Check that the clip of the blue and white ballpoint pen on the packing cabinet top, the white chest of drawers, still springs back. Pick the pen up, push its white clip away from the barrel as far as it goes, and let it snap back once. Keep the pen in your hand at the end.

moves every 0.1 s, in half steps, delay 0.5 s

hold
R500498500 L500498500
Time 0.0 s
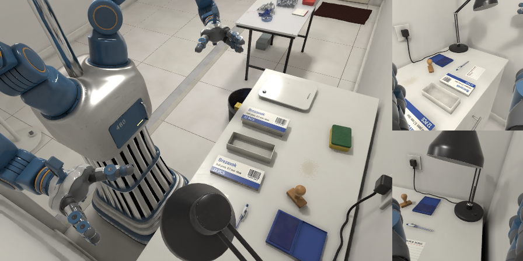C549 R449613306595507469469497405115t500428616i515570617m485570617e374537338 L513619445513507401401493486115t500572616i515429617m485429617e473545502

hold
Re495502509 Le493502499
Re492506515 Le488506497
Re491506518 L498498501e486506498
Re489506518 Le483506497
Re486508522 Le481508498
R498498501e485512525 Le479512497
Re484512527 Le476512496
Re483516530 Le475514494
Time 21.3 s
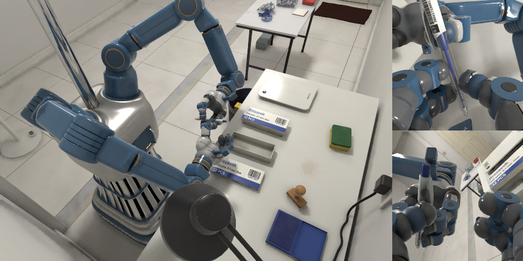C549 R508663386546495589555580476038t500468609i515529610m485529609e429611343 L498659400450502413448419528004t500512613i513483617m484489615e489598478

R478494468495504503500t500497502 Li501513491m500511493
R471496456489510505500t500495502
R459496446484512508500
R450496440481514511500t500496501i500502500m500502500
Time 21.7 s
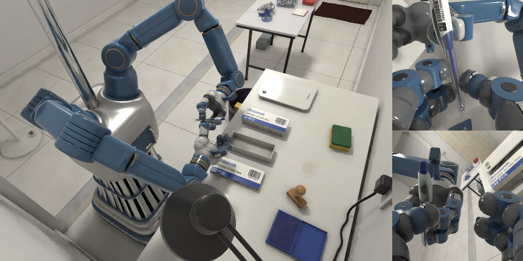C549 R506662384546495589555580476032t500474606i515529610m485529609e427609342 L498659400450501414448420529004t500513613i516487616m485486616e489597478

R439492445481516511500t500491502i500507501m500507501
R436488453481518511500t500487505i500513505m500513505
R445488468484514508500t500487506i500515507m500515507
R459492484487508506500
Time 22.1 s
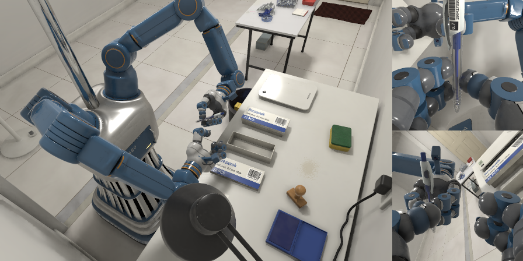C549 R500661374551504586550580467035t500471607i515529610m485529609e420602339 L498659400450501414448420529004t500513613i516488615m486486616e489597478

R479496492494504505500t500493504
Rt500496502
R500498500
hold
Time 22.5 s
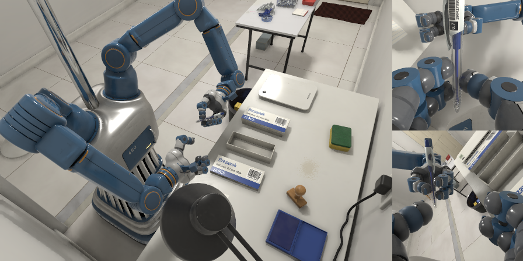C549 R486659364561519577538578450056t500460612i515539614m485539614e407588339 L498659400450501414448420529004t500513613i516488615m486486616e489597478

hold
hold
Li500511492m499512492
hold
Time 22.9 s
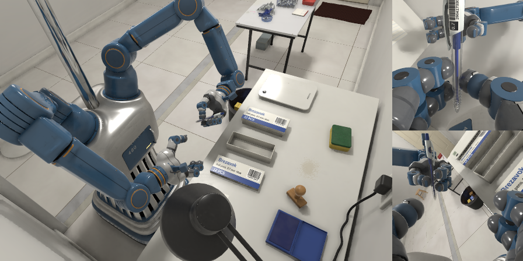C549 R484658363562523575535577447069t500453615i515545617m485545617e405586340 L498659400450501414448420529004t500513613i516488615m486486616e489597478

hold
hold
hold
hold
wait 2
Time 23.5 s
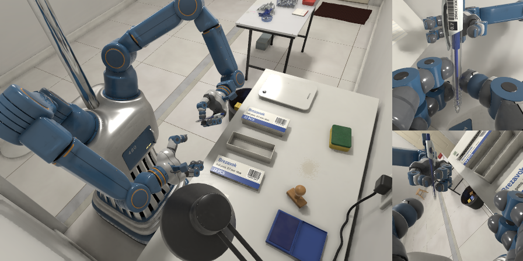C549 R484658363562523575536577447069t500453615i515545617m485545617e405586340 L498659400450501414448420529004t500513613i516487615m485486616e489597478

hold
hold
hold
hold
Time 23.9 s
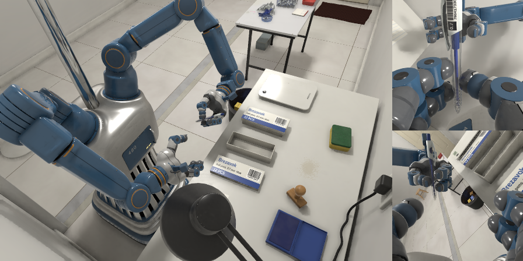C549 R484658363562523575536577447069t500453615i515545617m485545617e405586340 L498659400450501414448420529004t500513613i516487615m485486616e489597478

hold
hold
hold
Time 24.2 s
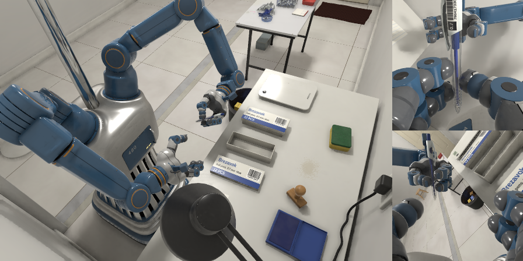C549 R484658363562523575536577447069t500453615i515545617m485545617e405586340 L498659400450501414448420529004t500513613i516487615m485486616e489597478

hold
hold
hold
hold
hold
hold
hold
hold
hold
Li499512492m499512492
hold
hold
hold
hold
hold
hold
hold
hold
hold
hold
hold
hold
hold
hold
hold
hold
hold
hold
hold
hold
hold
hold
hold
hold
hold
hold
hold
hold
hold
hold
hold
hold
hold
hold
hold
hold
hold
hold
Li499511493m499513492
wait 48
Li500512493
hold
hold
hold
hold
hold
hold
hold
hold
hold
Li501512491
hold
hold
hold
hold
hold
hold
hold
hold
hold
hold
hold
hold
hold
hold
hold
hold
Li500512493
done
